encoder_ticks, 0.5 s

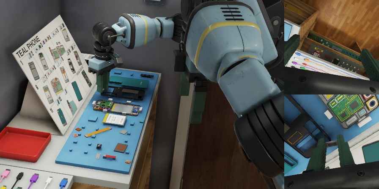R joints 124 73 -96 94 -89 89 -118, 493 -481 55, 0 -1 -100, 65 76 -1, 21. L joints 160 40 -82 114 -46 106 -97, 330 157 335, 0 0 -100, 0 100 0, 110. Torso joints 378. Base. Camera 538 923 744, -12 -88 -45, -99 10 7
3462,2878,959,3120,1034,3063,706,21,3864,2501,1119,3350,1525,3250,948,110,378,0,0,2048

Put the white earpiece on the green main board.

3436,2835,970,3158,1029,3047,495,18,3864,2502,1119,3350,1525,3249,948,110,378,0,0,2048
